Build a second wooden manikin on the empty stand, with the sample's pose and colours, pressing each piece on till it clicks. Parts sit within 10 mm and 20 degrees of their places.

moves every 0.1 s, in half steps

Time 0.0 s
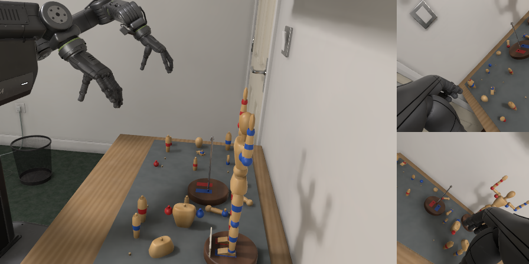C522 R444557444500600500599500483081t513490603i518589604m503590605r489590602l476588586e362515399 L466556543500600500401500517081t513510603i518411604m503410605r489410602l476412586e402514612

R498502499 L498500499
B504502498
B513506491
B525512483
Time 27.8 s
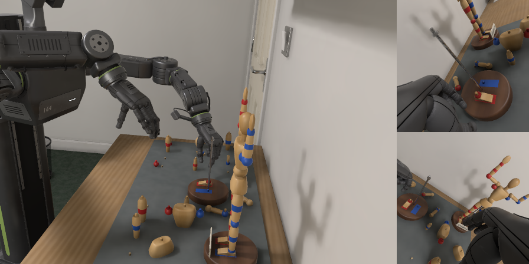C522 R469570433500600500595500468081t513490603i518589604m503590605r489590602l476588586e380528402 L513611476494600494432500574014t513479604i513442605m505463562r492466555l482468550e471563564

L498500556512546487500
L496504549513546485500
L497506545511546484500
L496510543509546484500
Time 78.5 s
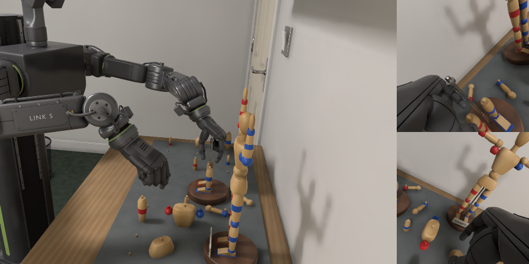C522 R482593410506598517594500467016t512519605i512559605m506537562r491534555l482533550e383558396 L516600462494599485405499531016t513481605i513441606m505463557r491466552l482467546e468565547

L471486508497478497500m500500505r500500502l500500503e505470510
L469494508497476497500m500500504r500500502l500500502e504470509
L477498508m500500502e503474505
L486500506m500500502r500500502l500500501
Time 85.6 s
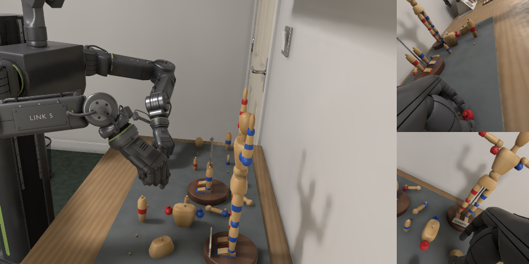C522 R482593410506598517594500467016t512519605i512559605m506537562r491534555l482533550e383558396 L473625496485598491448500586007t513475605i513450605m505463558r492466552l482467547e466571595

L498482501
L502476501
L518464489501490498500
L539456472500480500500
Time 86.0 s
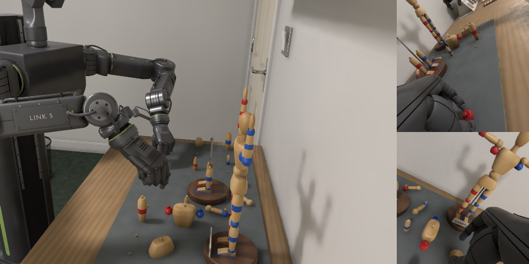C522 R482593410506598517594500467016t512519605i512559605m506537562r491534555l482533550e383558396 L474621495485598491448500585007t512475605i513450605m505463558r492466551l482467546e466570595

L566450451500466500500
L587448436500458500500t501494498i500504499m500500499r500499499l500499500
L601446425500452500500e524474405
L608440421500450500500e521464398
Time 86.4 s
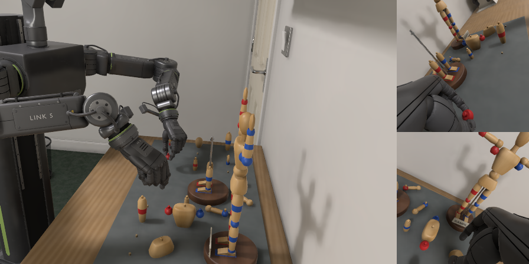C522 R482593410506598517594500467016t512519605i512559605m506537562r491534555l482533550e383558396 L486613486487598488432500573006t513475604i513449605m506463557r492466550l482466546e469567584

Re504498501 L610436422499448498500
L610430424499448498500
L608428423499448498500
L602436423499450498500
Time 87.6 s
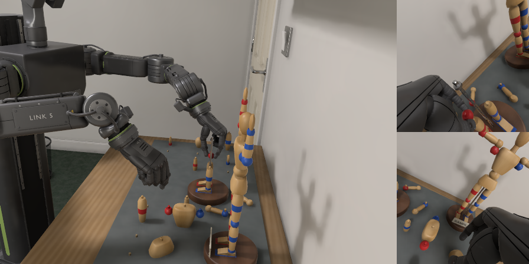C522 R482593410506598517595500467016t512519605i512559605m506537562r491534555l482533550e383558396 L516598462495598483406500533006t513475604i513449605m506463557r492466550l482466546e469558549

L500506500505500510500
L502510501509500519500
L500512500509500519500
L499510502507500512500
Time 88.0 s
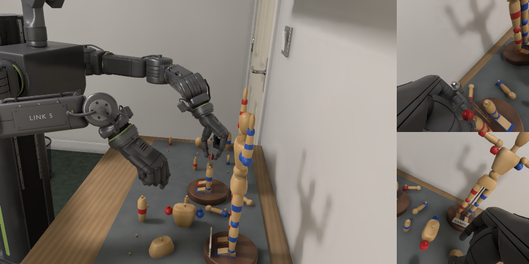C522 R482593410506598517594500467016t512519605i512559605m506537562r491534555l482533550e383558396 L517599462488598487406493533006t513475604i513449605m506463557r492466550l482466546e468558545

L497510503
L497510503
L497512503
L499514502
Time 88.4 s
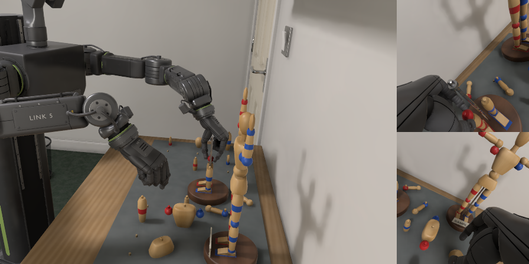C522 R482593410506598517594500467016t512519605i512559605m506537562r491534555l482533550e383558396 L516601462485598488406490533006t513475604i513449605m506463557r492466550l482466546e467559544

L499512502
hold
hold
hold
L497502503t500498500i500502500
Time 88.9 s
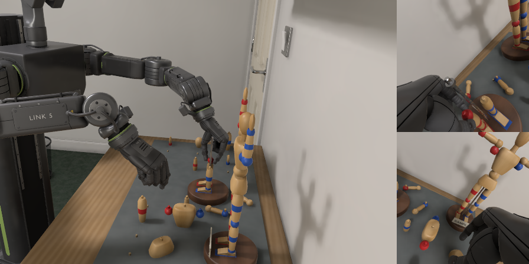C522 R482593410506598517594500467016t512519605i512559605m506537562r491534555l482533550e383558396 L516602462485598488406490533006t513475604i513449605m506463557r492466550l482466546e467560544

L497500503t500501500i500501500
Li500499500
L497498503t500502500i500498500
Lt500502500i500497500
L497494503t500503500i500497500
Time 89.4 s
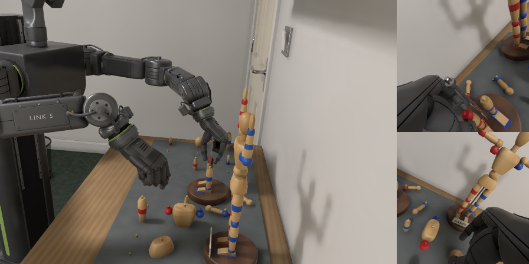C522 R482593410506598517595500467016t512519605i512559605m506537562r491534555l482533550e383558396 L516602462485598488406490533009t513477604i513448606m506463557r492466550l482466546e467560544

L497476503t500504500i500493500m500500502r500500502l500500501
L497458503498498499500t500503500r500501503l500501502
L488460505497492495500r500501504
L475474507495484490500m500500502l501501502
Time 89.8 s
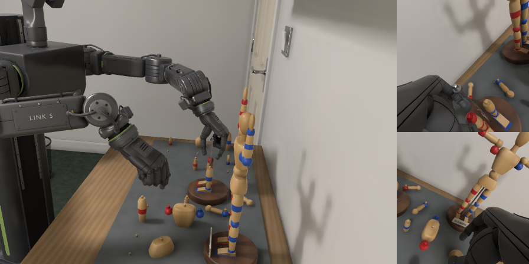C522 R482593410506598517594500467016t512519605i512559605m506537562r491534555l482533550e383558396 L516597462486598488406491531016t513480604i513441606m506463558r492466553l482467548e467557544

L466488509494478486500m500500504l501501502
L466496511492476483500r500500501l500500501
L473498507l500500501e503488518
L484500506
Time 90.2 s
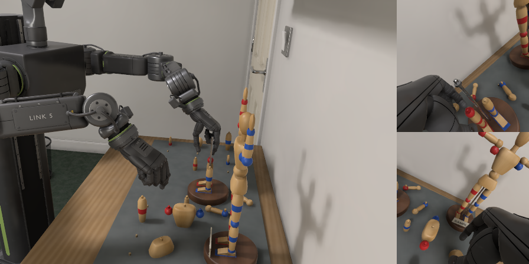C522 R482593410506598517595500467016t512519605i512559605m506537562r491534555l482533550e383558396 L512595463496598483402499521017t513481604i513440606m506463562r492467555l482467549e469556549

hold
L497502503500498500500
hold
hold
L499506504
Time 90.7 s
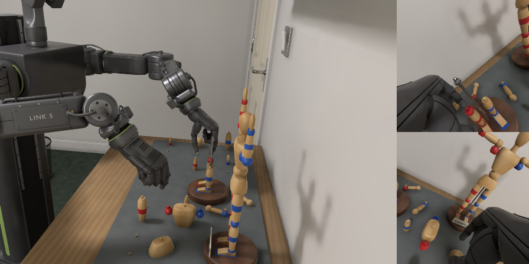C522 R482593410506598517594500467016t512519605i512559605m506537562r491534555l482533550e383558396 L511595463497598483402500519017t513481604i513440606m506463562r492467555l482467550e469555549

L499510504
L499516504
L501520502
L501522502
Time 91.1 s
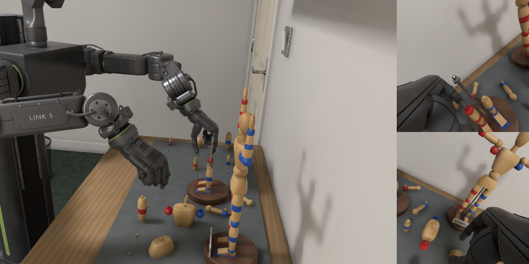C522 R482593410506598517594500467016t512519605i512559605m506537562r491534555l482533550e383558396 L511596463497598483402500519016t513481604i513440606m506463562r492467555l482467550e469556549

L501526502
Li499499500
hold
hold
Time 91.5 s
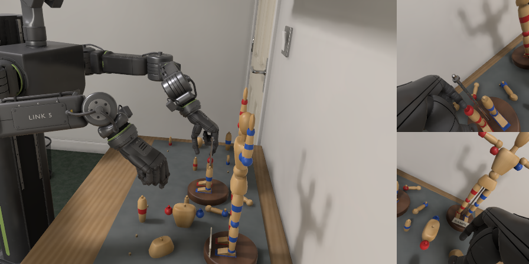C522 R482593410506598517595499467016t512519605i512559605m506537562r491534555l482533550e383558396 L511597463498598482402502519016t513481604i513442605m506463562r492467555l482467550e469557549

hold
R496502484 L497508503i499497501
R489500468 L495496503
R484500449 L495488503
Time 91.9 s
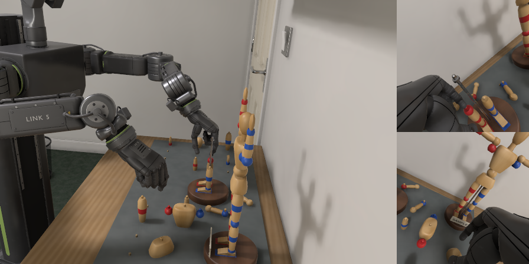C522 R481593407506598517595500467016t512519605i512559605m506537562r491534555l482533550e382558396 L511597463498598483402501519016t513481604i513441605m506463562r492467555l482467550e469557549

R478498439 L496482505i499497501
R476498439 L503478520i499499501
R476500445 L508480536i500501500
R482502461 L518488553
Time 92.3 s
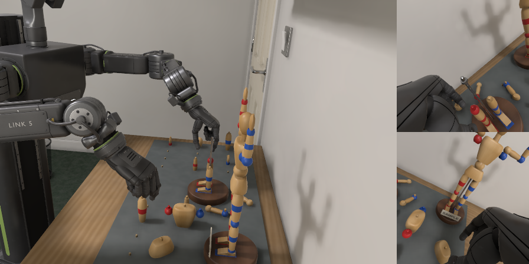C522 R478593399506598517595500467016t512519605i512559605m506537562r491534555l482533550e378559395 L512594465497598483402500519017t513481604i512439606m506463562r492467555l482467550e469555551

L521498562
L522504567e508498559
L518508561e506496552
Re506496502 L510506545
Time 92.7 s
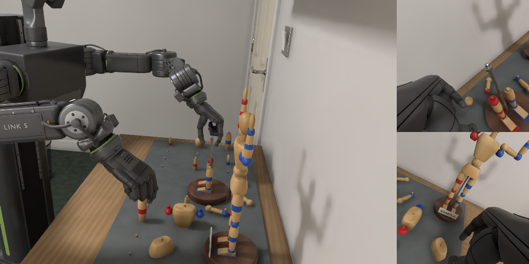C522 R477593396506598517595500467016t512519605i512559605m506537562r491534555l482533550e377559394 L515594476497598483402500519017t513481604i512440605m506463562r492467555l482467550e471555560

hold
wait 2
L499502504
hold
R499500504
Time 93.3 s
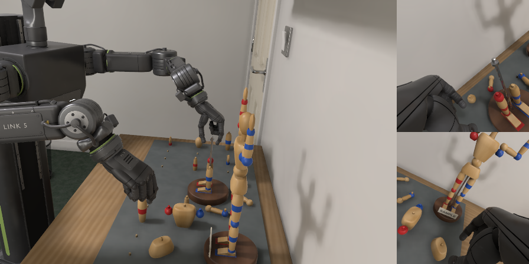C522 R477593396506598517594500467016t512519605i512559605m506537562r491534555l482533550e377559394 L516594477497598483402500519017t513481604i512440605m506463562r492467555l482467550e471555563

hold
R499498504
R500498506
hold
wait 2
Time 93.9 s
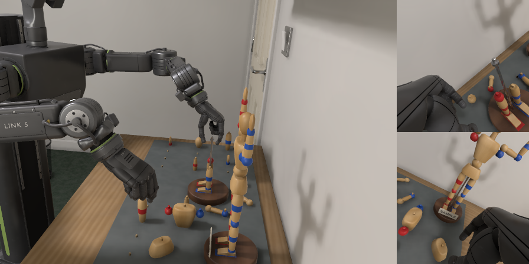C522 R477593397506598517594500467016t512519605i512559605m506537562r491534555l482533550e377559394 L516594477497598483402500519017t513481604i512440605m506463562r492467555l482467550e471555563

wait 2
B500501502
B501502504
B501503506
B501504508
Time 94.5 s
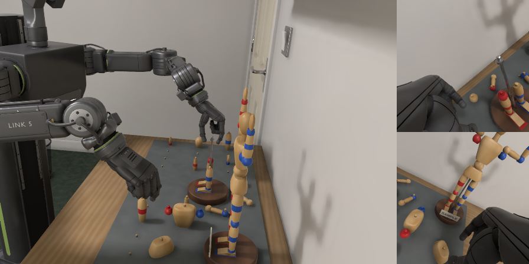C522 R479593398506598517595500468016t512519605i512559605m506537562r491534555l482533550e379559395 L517594479497598483402500518017t513481604i512440605m506463562r492467555l482467550e471555564

B501505510
B502505512
B502506514
B502507516
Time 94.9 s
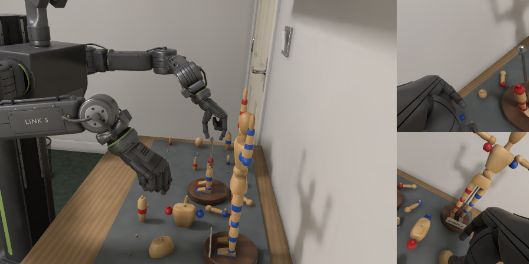C522 R484592405506598517596499471016t512519605i512559605m506537562r491534555l482533550e385559398 L519594487498598482401500515017t513481604i512440605m506463562r492467555l482467550e471555569

B502508516
B502508517
B503508517
B503507517
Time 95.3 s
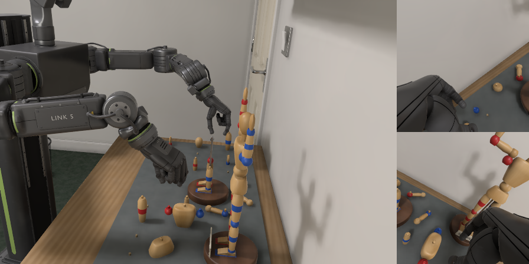C522 R492593414505598517597500476016t512519605i512559605m506537562r491534555l482533550e393559402 L523594498498598482400500510017t513481604i512440605m506463562r492467555l482467550e471555578

B503507517
B502507517
B502508517
B502508516
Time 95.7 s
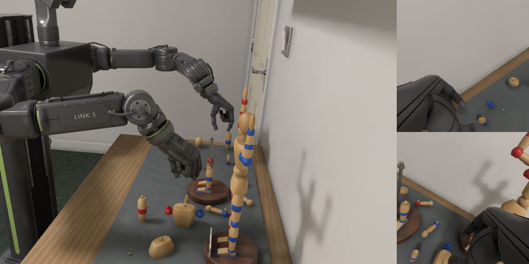C522 R500593423504598518598500481016t512519605i512559605m506537562r491534555l482533550e401559406 L526594508499598483400500504017t513481604i512440605m506463562r492467555l482467550e470555586

B502507515
B502506514
B502505513
B502505511
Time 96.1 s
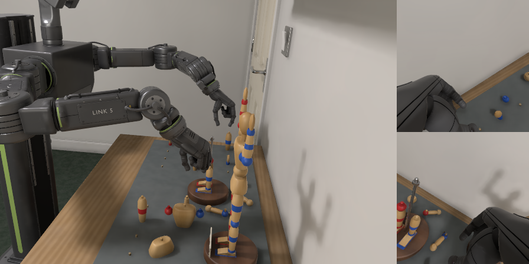C522 R505593430503598518599500485016t512519605i512559605m506537562r491534555l482533550e408559410 L528594517500598482400500501017t513481604i512440605m506463562r492467555l482467550e469555593

B501504509
B501503506
B501502504
B501501503
